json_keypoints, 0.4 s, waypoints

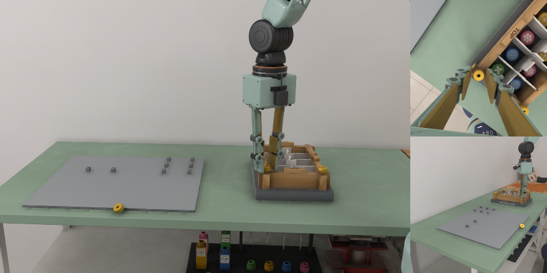R 543 -51 104, -1 0 -100, -34 -94 0, 35. Base. Camera -93 950 530, 62 -73 -29, -76 -65 0
{"arm": {"points": [544.2, -51.2, 223.7, 552.9, -25.5, 103.6, 534.1, -76.8, 103.7]}, "base": [0.0, 0.0, 0.000]}

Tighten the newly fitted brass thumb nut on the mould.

{"arm": {"points": [544.7, -51.2, 223.7, 547.5, -41.8, 103.7, 540.6, -60.6, 103.7]}, "base": [-0.1, 0.1, 0.000]}
